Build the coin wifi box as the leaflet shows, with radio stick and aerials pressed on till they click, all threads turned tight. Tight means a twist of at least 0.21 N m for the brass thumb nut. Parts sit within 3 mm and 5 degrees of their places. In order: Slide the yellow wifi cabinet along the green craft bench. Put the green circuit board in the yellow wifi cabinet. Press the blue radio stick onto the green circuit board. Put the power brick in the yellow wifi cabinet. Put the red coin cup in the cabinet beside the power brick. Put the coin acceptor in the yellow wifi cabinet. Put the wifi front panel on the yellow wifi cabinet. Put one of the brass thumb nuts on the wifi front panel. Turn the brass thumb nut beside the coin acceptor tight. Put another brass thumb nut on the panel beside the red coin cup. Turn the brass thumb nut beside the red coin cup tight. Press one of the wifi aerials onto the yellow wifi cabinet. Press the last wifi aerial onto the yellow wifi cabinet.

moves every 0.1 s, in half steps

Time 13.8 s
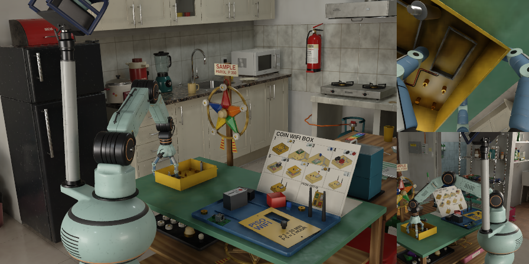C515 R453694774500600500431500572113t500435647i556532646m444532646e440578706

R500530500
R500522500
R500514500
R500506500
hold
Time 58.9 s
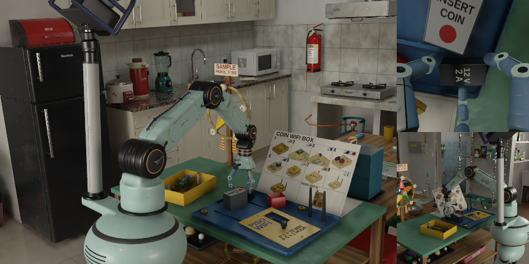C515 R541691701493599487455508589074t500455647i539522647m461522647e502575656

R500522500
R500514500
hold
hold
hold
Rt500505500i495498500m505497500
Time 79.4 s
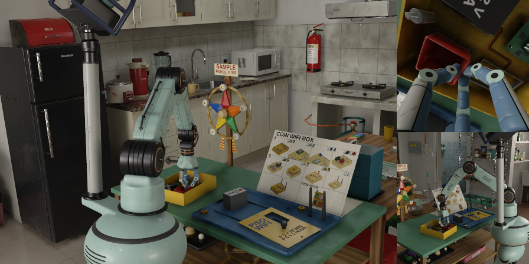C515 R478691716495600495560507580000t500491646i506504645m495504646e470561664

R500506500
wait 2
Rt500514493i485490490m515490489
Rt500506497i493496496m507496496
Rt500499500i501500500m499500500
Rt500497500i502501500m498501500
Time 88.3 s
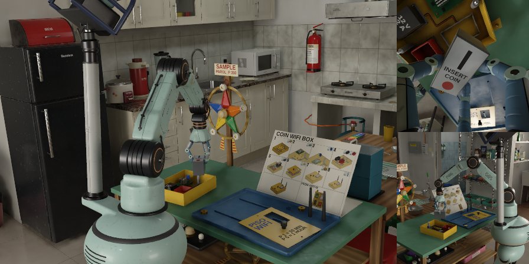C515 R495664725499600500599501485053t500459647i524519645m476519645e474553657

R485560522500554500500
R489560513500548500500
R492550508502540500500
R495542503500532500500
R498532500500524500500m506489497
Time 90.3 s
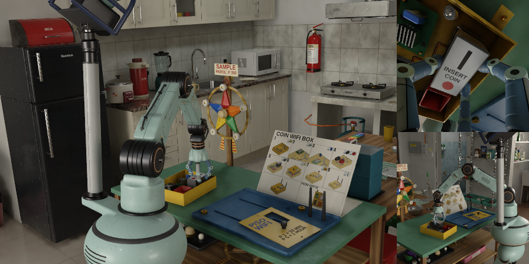C515 R492687729499600502580502440053t500459647i524519645m476519645e475566666

R500504498
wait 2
R500500500
R500502500t500514497i494493497m506493497
Rt500505499i498497499m502497499
Rt500499500i501500500m499500500
Rt500497500i503501500m497501500
Rt500496500i505502500m495502500
Rt500495499i513504501m487504501
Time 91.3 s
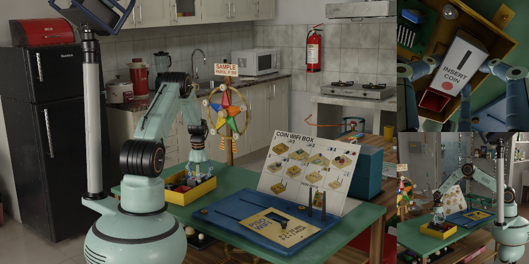C515 R492687729499600502580502440058t500455647i526521644m474521645e475566666

Rt500496500i512503502m487503502
Rt500501500i509501502m491501502
R500498500t500503500
R500486500
R500474500t500502500i501499500m499499500
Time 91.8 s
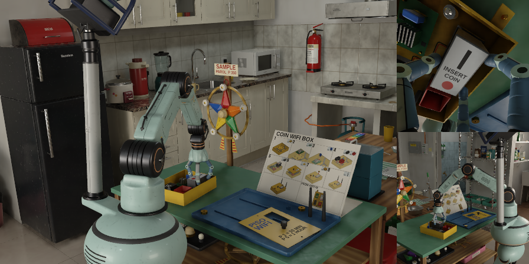C515 R492686729499600502580502440073t500455646i538523647m462523647e475565666

R500470500
R500474500
R500486500
R500496500
hold
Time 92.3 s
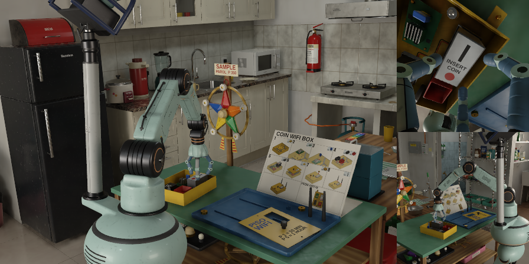C515 R492681729499600502580502440073t500456647i538522647m462522647e475563664

hold
R511490485500498500500t500511500i491495500m509495500
R525482467500494500500t500512500i490494500m510494500
R540486445500490500500t500512500i489494500m511494500
R556496427500488498500t500502499i498499499m502499499
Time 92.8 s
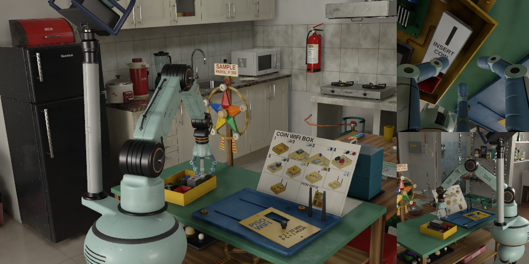C515 R499678720499600502583502444049t500468647i529516647m471517647e477558660

R568498409500484498500t500506499i492496498m508496498
R573498402500480500500t500501500i498499500m502499500
R576500397500478500500t500507499i492495498m508495498
R578500397500478498500t500502501i499499501m501499501
R576500399500476498500t500503499i496498499m504497499
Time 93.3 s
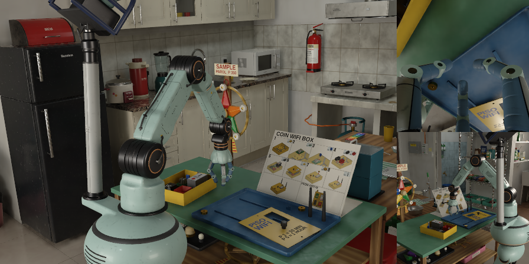C515 R519678693499600503592502461038t500473646i523513646m477513646e487550646

R576500399500476498500t500498501i502501501m498501501
R576500399500476498500t500499501i501501501m499501501
R576500397500476498500t500499501
R574500398500476498500
R576500397500474498500
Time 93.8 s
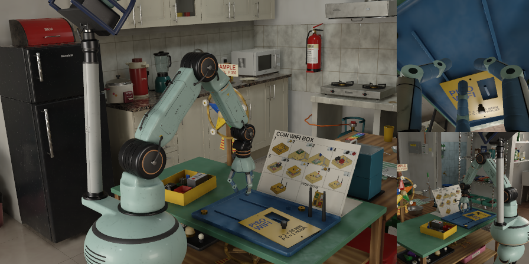C515 R539678665500600504599501483040t500472647i524514647m476514647e498546632

R576500399500474498500
R578500397500476498500
R576500399498478499500
R574500400498478499500
R568502407500482498500
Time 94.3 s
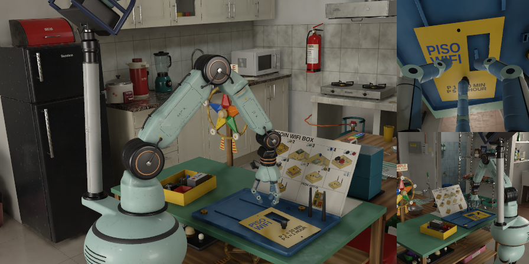C515 R560678638500600504600500505040t500472647i524514647m476514647e508547618

R562506415500484498500
R551512432500488498500
R537518450498490500500
R522524470498494500500
R510524489500498498500
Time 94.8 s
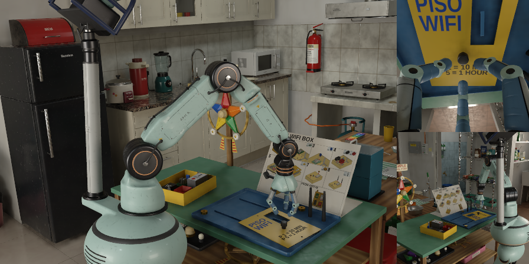C515 R570683624499600504599500514040t500472647i524514647m476514647e516552610

R501516498
hold
hold
R500500500
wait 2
R500510500
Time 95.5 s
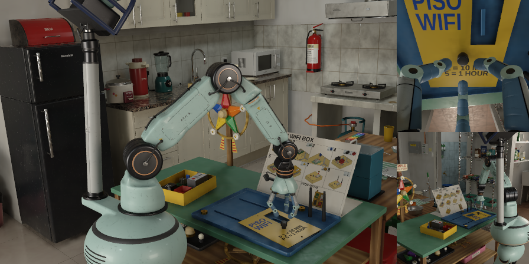C515 R570684624500600504599499514040t500472647i524514647m476514647e517553610

R500522502
R499532504499498502500
R501538504
R500536502500500500500
R500528500
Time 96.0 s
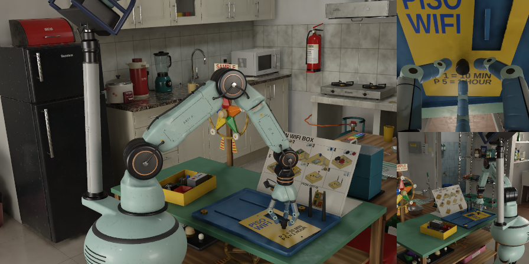C515 R570692624499600503599500514040t500472647i524514647m476514647e521559611

R498520500
R500512500
R500506500
hold
hold
Rt500506500i496497500m505497500
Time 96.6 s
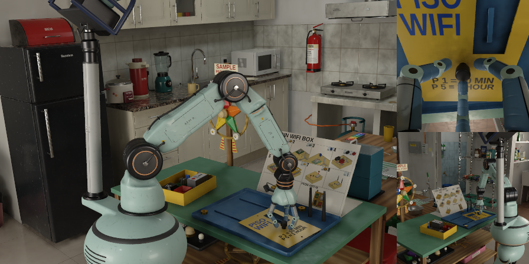C515 R570695624499600503599500514040t500472647i524514647m476514647e523561612

hold
Rt500506500i495497500m505497500
Rt500506500i495497500m505497500
Rt500506500i495497500m505497500
Rt500506500i495497500m505497500
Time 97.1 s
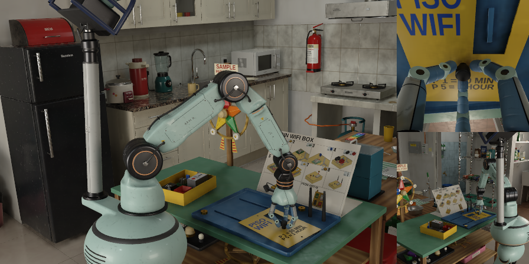C515 R570695624499600503599500514024t500481647i518510647m483510647e523561612

Rt500506500i495497500m505497500
Rt500502499i498499499m502499499
Rt500512494i485491491m515491491
R500502500t500522486i472484480m528484479
Rt500529481i465480471m535480471
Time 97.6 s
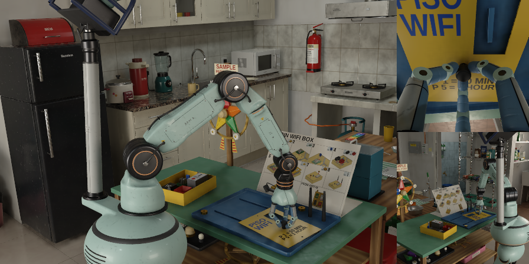C515 R570695624499600503599500514017t500485646i515509646m486509646e523561612

Ri466480472m534480472
Rt500527483
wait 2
R499476502500504500500
R495452505500508500500
R483432516500516500500
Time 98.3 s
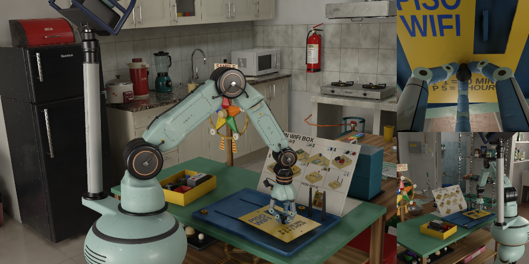C515 R569689625500600503600500510017t500485646i515509646m486509646e520558612

R469424532500522502500
R447430552500524502500
R430444568499526502500
R419460580499528502500
R415472582500530502500
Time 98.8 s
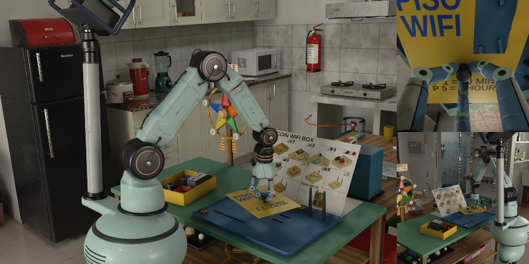C515 R552674642500600503599501485017t500485646i515509646m486509646e505544617

R414482585500530502500
R416490584500530502500
R414494585500532502500
R416496584502532501500
R416498584502532501500
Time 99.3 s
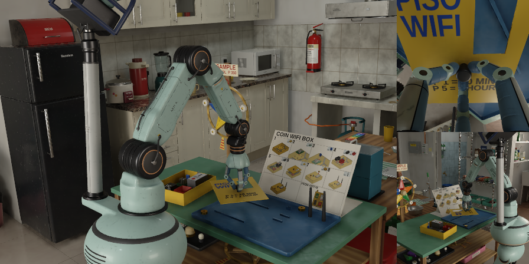C515 R529672665500600503590501457017t500485646i515509646m486509646e492540628

R416498584500534502500
R414498585500534502500
R414498585502534501500
R416498584502534501500
R414498585501534504500
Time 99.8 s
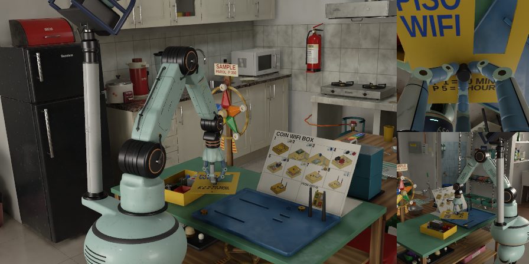C515 R506672688500600502573501431017t500485646i515509646m486509646e481541639

R414498585501532504500
R416498584502530501500m533481473
R415498582502530501500
R417498582500528502500
R422500579500526502500
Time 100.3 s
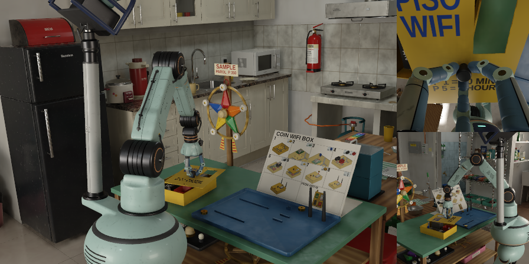C515 R483672711500600502551502414017t500485646i515509646m486509646e470545650

R430502568502522500500
R441504555502516500500
R455508544502512501500
R474514527502510501500
R485516516
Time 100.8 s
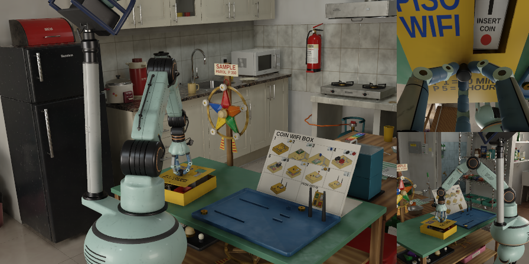C515 R471675723500600503539502408017t500485646i515509646m486509646e463552659

R493510506500504500500
hold
R500498500502500500500
hold
hold
hold
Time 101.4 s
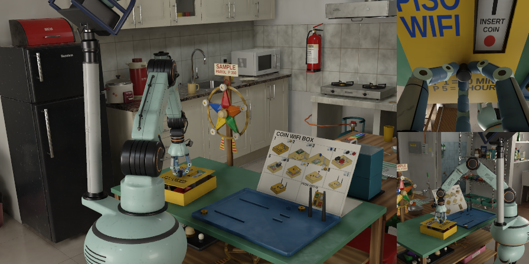C515 R470676723500600503539503408017t500485646i515509646m486509646e463553660

R500502498
R500506498500502498500
R501508498500504498500
R500510500i465481471
R500510500
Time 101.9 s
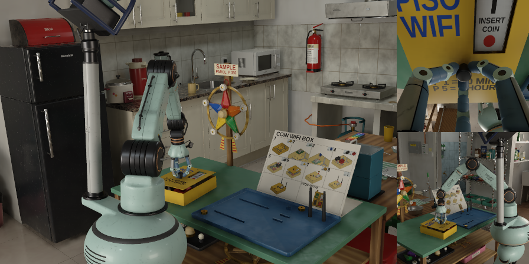C515 R470678723501600503537502407017t500485646i515509646m486509646e463554661

R500508500
R500506500
R500508500
R500508500
R500508498
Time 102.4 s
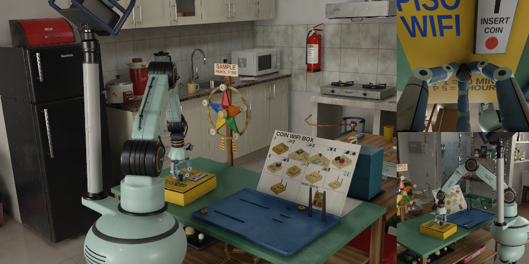C515 R470681723501600503537502407017t500485646i515509646m486509646e463556662

R500508498
R500506500
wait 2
Rt501525484i467482473m531481475
R500500500t500513494i482490490m516490491
Rt500499500i500500501m500500501
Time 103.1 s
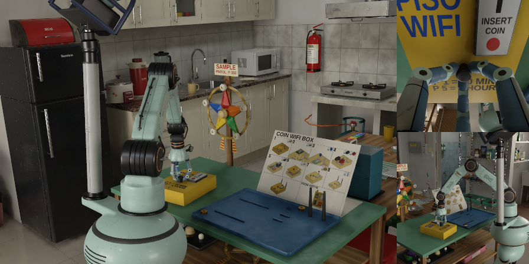C515 R470683723501600503537502407017t500484646i515509646m486509646e463556663

Rt500498500i502501500m498501500
Rt500496500i503502500m497502500
Rt500492499i506504499m493504499
Rt500491500i507504500m492504500
Rt500494500i504502500m495502500
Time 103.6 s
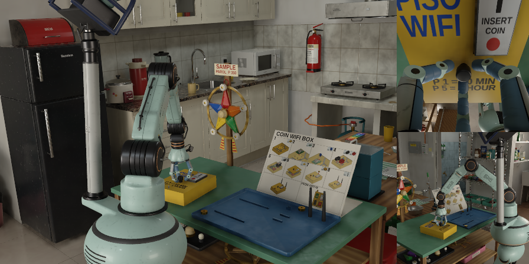C515 R470683723501600503537502407035t500475646i522513646m478513646e463556663

hold
R500486500
R500466498500498500500
R507448486500488500500
R515442468500472498500
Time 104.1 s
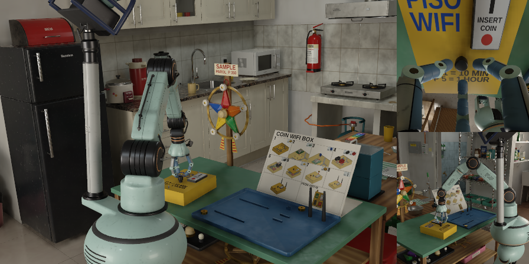C515 R471675721501600503543502410037t500474646i523513647m477513646e463552659

R526452444498458499500
R534466428498450500500
R540478418498444500500
R539488416498444499500
R538496419498444499500
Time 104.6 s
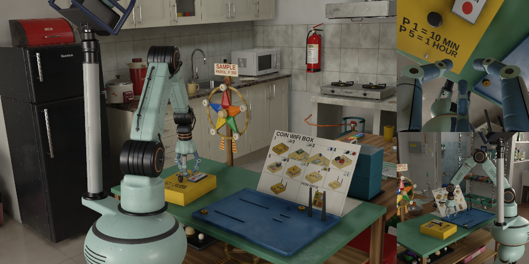C515 R481668700501600503581501441037t500474646i523513647m477513646e467540645

R538500421498442499500
R538504421498444499500
R538508419496444501500
R538520419496444501500
R538532421498444499500
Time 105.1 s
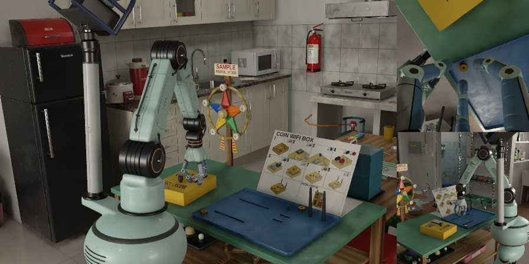C515 R491671678499600501599501490037t500474646i523513647m477513646e472535635

R534546428498446499500
R526558444498452500500
R518560463498460500500
R510554481500468500500
R504544491500478498500
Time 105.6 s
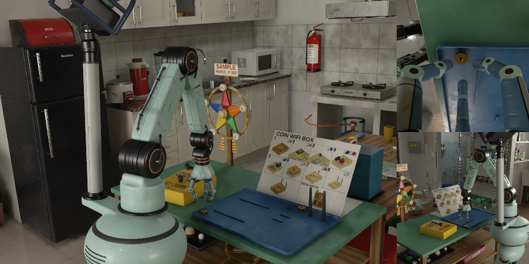C515 R496685667499600500596501528037t500474646i523513647m477513646e481541639

R501532498500488498500
R500518500500494500500
R500508500
hold
hold
hold
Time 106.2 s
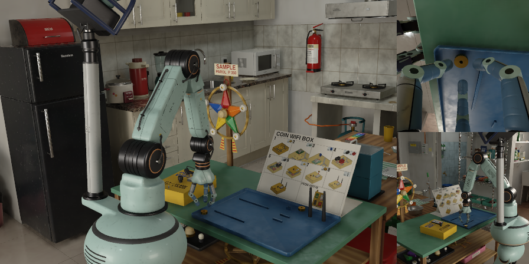C515 R496689667499600500595501531037t500474646i523513647m477513646e483544642

R500508498
R501518494
R501526494
R501532496
R500530498
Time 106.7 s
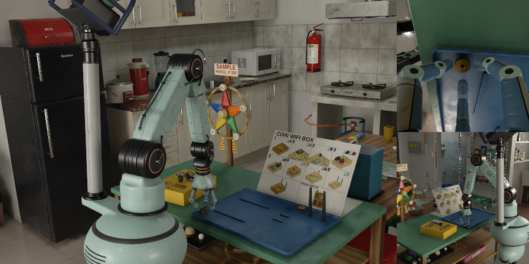C515 R496695666499600500595501531037t500474646i523513647m477513646e486548645

R500526498
R500518500
R500512500
hold
R500502500
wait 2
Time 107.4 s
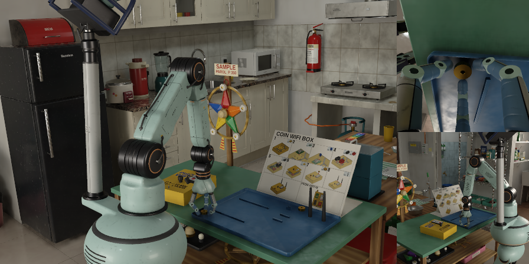C515 R496699666499600500595501531037t500474646i523513647m477513646e487551648

hold
Rt500504500i496498500m504498500
hold
Rt500504500i496498500m504498500
Rt500504500i496498500m504498500
Rt500504500i496498500m504498500
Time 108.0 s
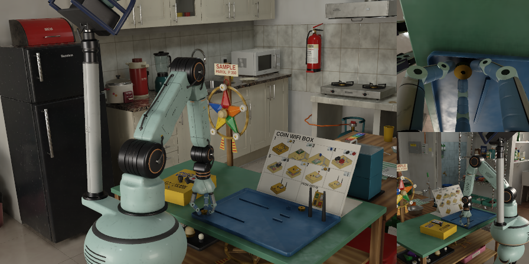C515 R496699666499600500595501531026t500479646i519511647m482510646e487551648

Rt500499500i499500500m504498500
Rm502499500
Rt500505498i493496497m505497497
Rt500511496i487492494m511494494
hold
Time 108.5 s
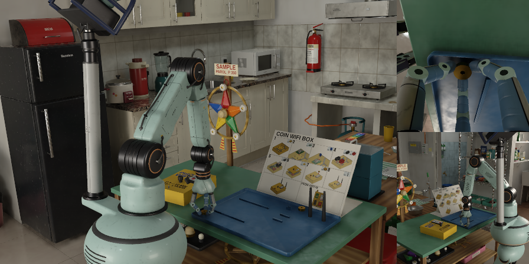C515 R496699666499600500595501531022t500480646i517510646m485509646e487551648

Rm510494495
hold
hold
R500480500500498500500i488493494m511494495
R499460506500496500500
R497448523500490500500t500510496m511494494
